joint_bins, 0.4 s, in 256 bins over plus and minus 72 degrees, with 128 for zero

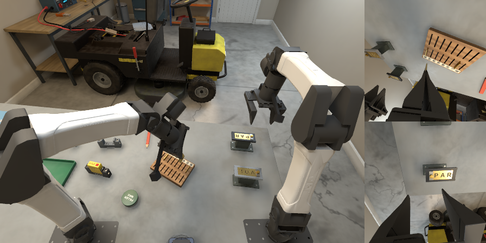R joints -3 22 73 83 88 -4, 395 -312 145, 5 3 -100, -2 100 3, 75. L joints 49 1 110 39 83 23, 269 3 105, 23 -45 -86, 51 81 -29, 1. Camera -80 -1 646, 69 -1 -72, -1 -100 0

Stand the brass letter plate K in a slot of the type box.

128 128 128 128 128 128 255 137 128 128 136 146 126 0
